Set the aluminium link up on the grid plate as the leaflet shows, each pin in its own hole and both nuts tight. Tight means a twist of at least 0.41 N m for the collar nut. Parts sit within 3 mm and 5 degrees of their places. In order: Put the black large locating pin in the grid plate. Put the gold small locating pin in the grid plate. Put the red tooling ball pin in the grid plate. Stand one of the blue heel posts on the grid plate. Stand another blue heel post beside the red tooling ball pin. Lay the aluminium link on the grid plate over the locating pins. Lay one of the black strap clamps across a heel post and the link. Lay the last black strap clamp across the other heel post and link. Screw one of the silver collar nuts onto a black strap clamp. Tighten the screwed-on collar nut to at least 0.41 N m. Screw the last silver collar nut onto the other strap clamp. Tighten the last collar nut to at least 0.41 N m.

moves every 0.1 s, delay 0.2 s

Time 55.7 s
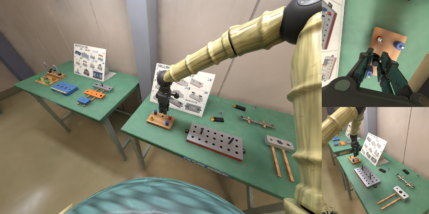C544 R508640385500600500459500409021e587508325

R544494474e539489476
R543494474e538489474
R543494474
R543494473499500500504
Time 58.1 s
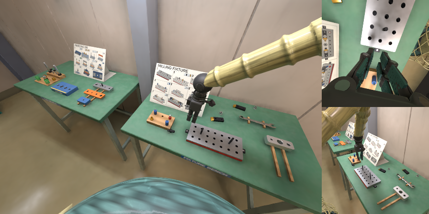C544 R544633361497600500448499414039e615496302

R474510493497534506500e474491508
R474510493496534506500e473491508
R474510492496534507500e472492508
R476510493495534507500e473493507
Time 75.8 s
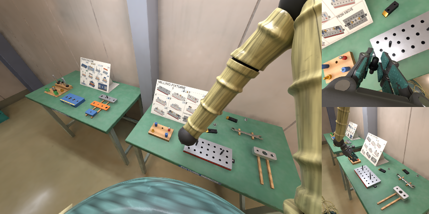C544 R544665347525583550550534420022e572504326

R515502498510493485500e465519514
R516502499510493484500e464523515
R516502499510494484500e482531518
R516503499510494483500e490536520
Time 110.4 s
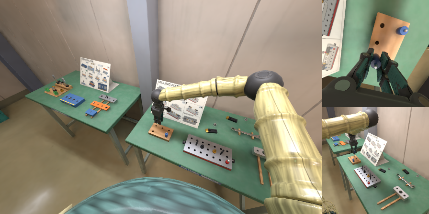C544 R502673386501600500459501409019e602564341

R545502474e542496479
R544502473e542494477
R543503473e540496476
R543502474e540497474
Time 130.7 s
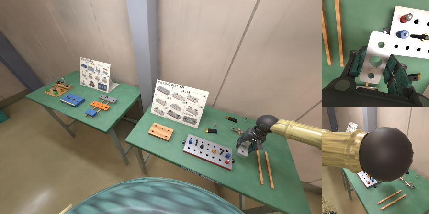C544 R627674340501600501410501544050e683565246

R467493503500468500500
R467492503500467500500
R467492502500468500500e491493524
R467493502500468500500e491495524
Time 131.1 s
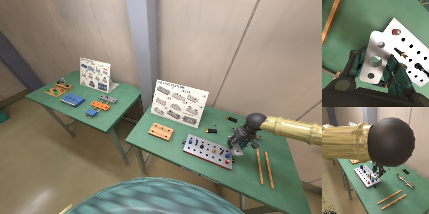C544 R611671341501600501401501489050e680562256

R467493502499468500500e491494525
R468493503499468500500
R469493503500468500500
R475495502500469500500e490494520
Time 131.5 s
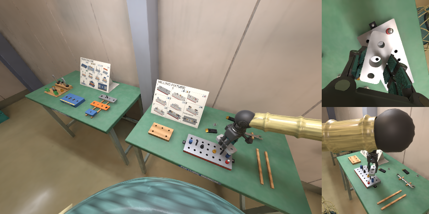C544 R598669342501600500414501449050e675559268

R480497501500470500500e492497516
R481502501500474500500e491498518
R480507502500481500500e490500521
R482515501499490500500
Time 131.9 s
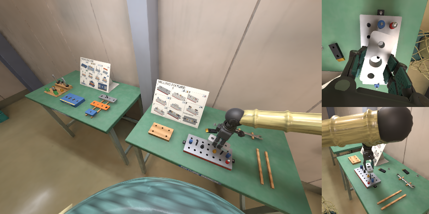C544 R588668343501600500447501415050e671556277

R486521501
R493521500
R498517500
R499509500
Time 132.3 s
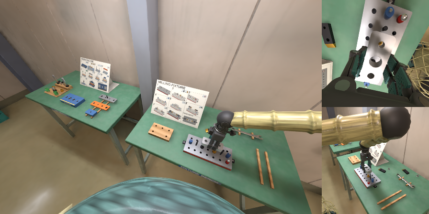C544 R581676344501600499459500409050e667559285

R499501500501500500500
Re502503497
R500498499
hold
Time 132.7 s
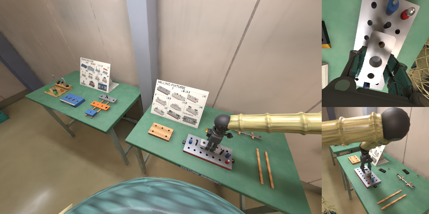C544 R580679344501600500459501409050e667561286

hold
hold
hold
R498500500
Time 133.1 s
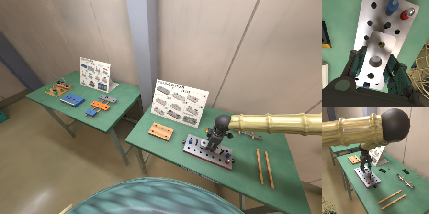C544 R581680344501600500459501409050e667561285

R497502500500499500500
R498504500
R499505500
R499507500
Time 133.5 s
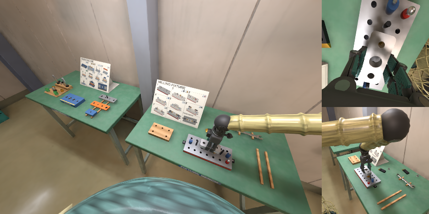C544 R580681344501600500459500409050e667562286

R499508500
R499509500
R500508500
R500504499
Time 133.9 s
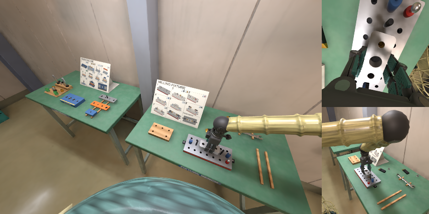C544 R580684344501600500459501409050e666564288

hold
hold
R499502500500500500511
hold
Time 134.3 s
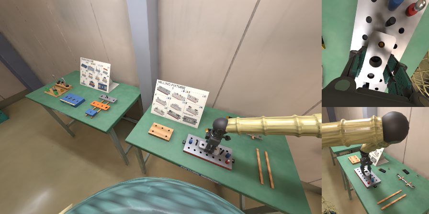C544 R580686344501600500459501409050e666564288

hold
hold
R500495500
R500487500e502497495
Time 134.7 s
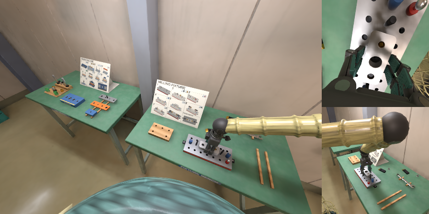C544 R580687344501600500459501409061e666564289

R502479504500500500486e503491493
R505474511500499500500e501487494
R510479523500496500500e499489498
R516494535499492500500e496497506
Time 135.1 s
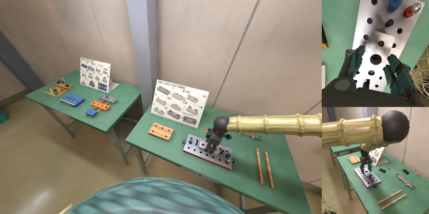C544 R581680345501600501460501409048e667561286

R521506544499490500500e493503513
R522511547500489500500e491507516
R522511546501489500500e490507516
R522511545501490499500e489509518
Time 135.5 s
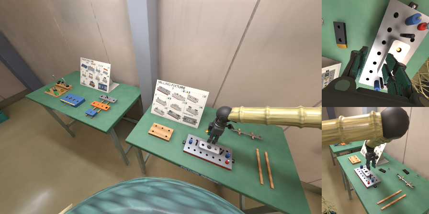C544 R588679361500600499471499404047e664561290

R520512542501491499500e489511518
R516515534501493500500e490512516
R510517522501495500500e494512510
R505517510e496511507
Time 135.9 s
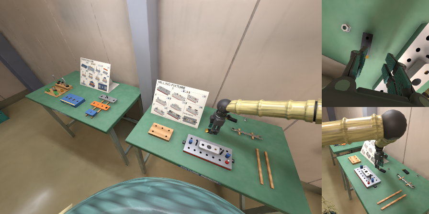C544 R597684380501600499485499401047e660565298

R501513502
R499507500
hold
hold
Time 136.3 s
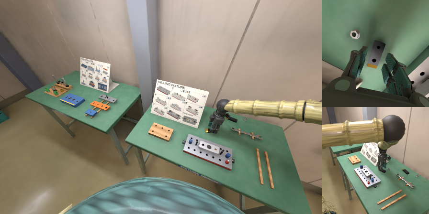C544 R599690384501600499488500401047e658569300

hold
hold
R499505499500501500500
R498511499
R498513499500501500500
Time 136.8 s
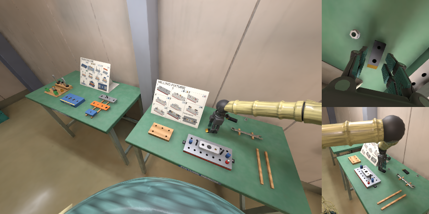C544 R599690384501600500488500401047e658569300

R500510500
R500506500
hold
hold
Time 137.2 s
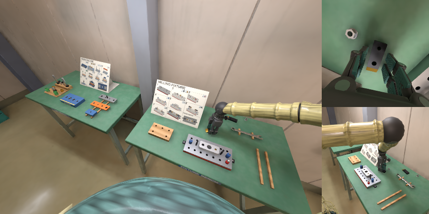C544 R599695384501600500487500401047e657571302

R500499500500500500476
hold
hold
hold
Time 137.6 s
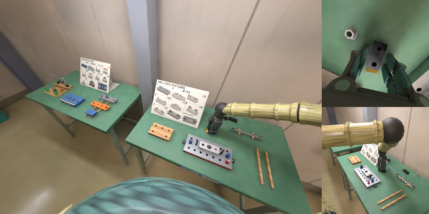C544 R599695384501600500487500401035e657571302

hold
hold
R499493499500500500490
R499485497e505494493
R500476492e509489487
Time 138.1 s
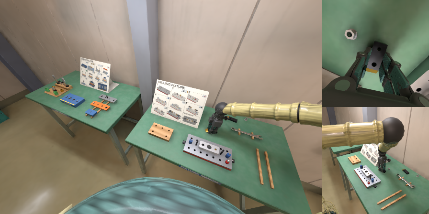C544 R599695384501600500487500401030e657570301

R500470484e511484483
R500472473500504500500e515483476
R500477463499508500500e517486472
R501481457499509500500e518489469
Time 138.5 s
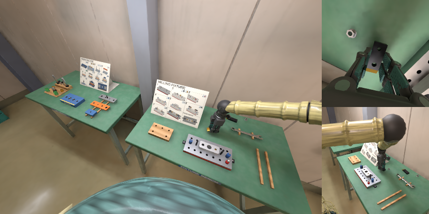C544 R599685378501600501486501401030e663564293

R501481455499508500500e518491467
R501482455499508500500
R501482454499508500500
R500482454499507500500e517495461
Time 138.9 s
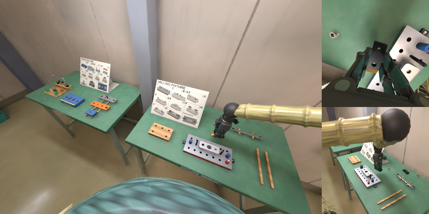C544 R600677360501600500473501404030e671560278

R500483456499507500500e516499461
R501490462499507500500e512501468
R500498471499505500500e508503478
R500507483499503500500
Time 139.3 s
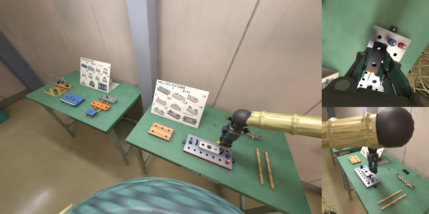C544 R601670341501600501463501407030e677559262

R500511494
R499508499
hold
hold
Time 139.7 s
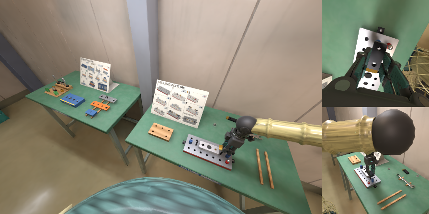C544 R601673334501600499459500409030e678561260

hold
hold
hold
R501501500
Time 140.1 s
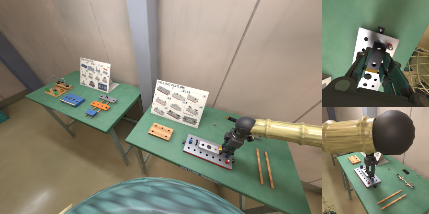C544 R601673334501600500459500409030e678561260

R501502500
R501503500
R500504501
R499505501
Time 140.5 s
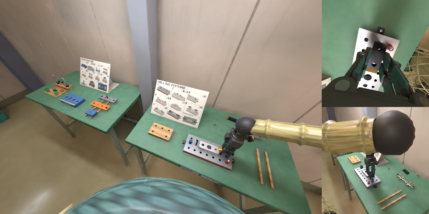C544 R601674334501600499459500409030e678561260

R499506500
R500508500
R500509500
R499508500
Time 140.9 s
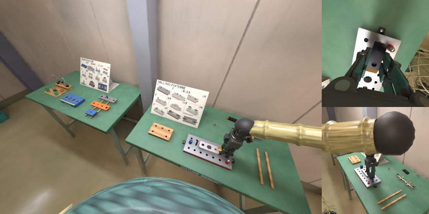C544 R601677334501600499459500409030e678562262

R499506500
R499505500
hold
hold
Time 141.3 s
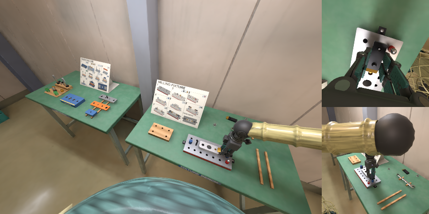C544 R601681334501600500459500409030e678563263

R500502500500500500510
R500502500500500500509
hold
hold
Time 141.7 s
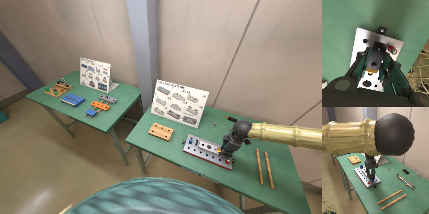C544 R602681334501600500459500409037e678563263

R499495500e501501497
R499487500e501498495
R502480504500501500508e500493495
R507477513500502500500e501491494
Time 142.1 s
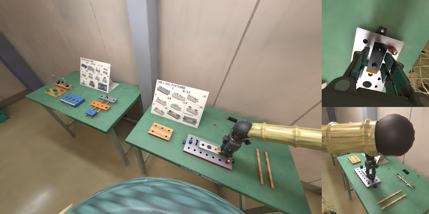C544 R602679334501600500459500409039e678563262

R510482517500511500500e500494497
R510491516499525499500e499497503
R512500519499534499500e499500506
R515504525500536499500e497502510
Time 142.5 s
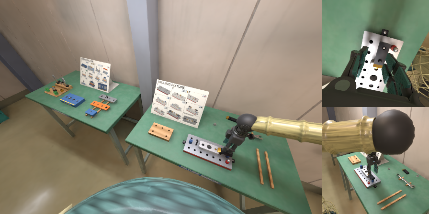C544 R605671340501600500448500415047e678560261

R519505530500536499500e495502514
R520505531500537500500e495501514
R519505531500537500500e495502514
R519505531500537499500e494503516
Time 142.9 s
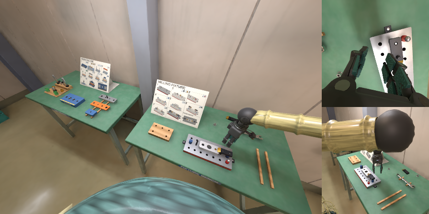C544 R612673351501600499411500455047e676561266

R519505531501537499500e494503515
R520505531501537499500e494503515
R520505531500537499500e493504517
R520505531501537499500e492504518
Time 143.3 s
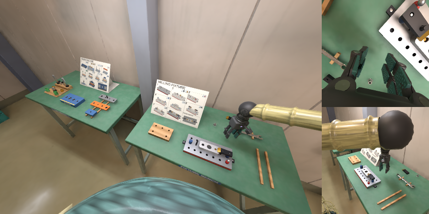C544 R621675364501600498401501510047e674562273

R519505532501537499500e492504517
R519504531501537499500e491505519
R519504530501537499500e491504518
R520505530501537499500e490504519
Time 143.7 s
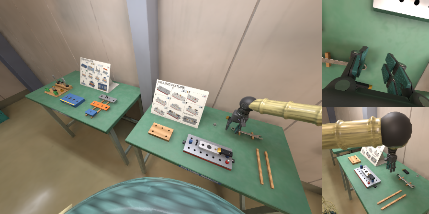C544 R630678378501600498422502563047e670564281

R519506531501537499500e489506520
R520505532501537499500e488505520
R520504531501536499500e488506519
R519505531501537499500e487508520
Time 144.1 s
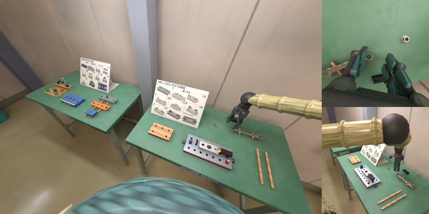C544 R640680394500600499475501597047e665566290

R519505530501537499500e486509521
R518504529501536499500
R516506526501531499500
R512509520501523499500
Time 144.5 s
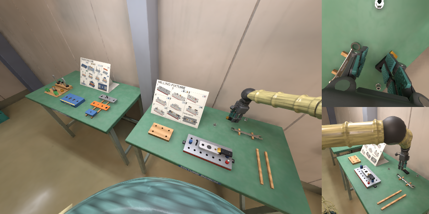C544 R648683407500600499531501595047e658570300

R508514511501515499500
R503516505e496513506
R501512502
R500506500
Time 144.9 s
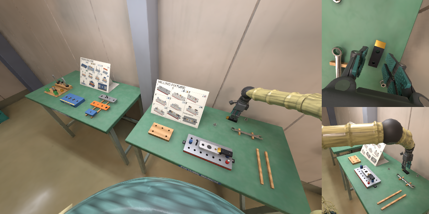C544 R652687413501600499553500585047e654575306

hold
hold
hold
hold
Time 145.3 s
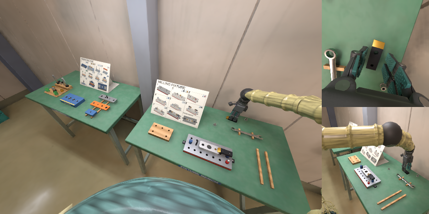C544 R652690413501600500553500585047e654576306

R499506499
R499512498500501500500
R499513499
R499511500
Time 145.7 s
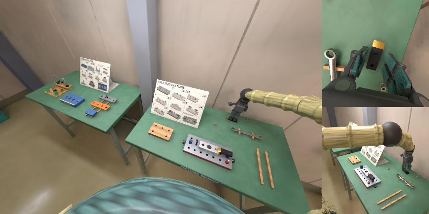C544 R652692413501600500553500585047e653577307

R499506500
hold
hold
R499499499500500500476
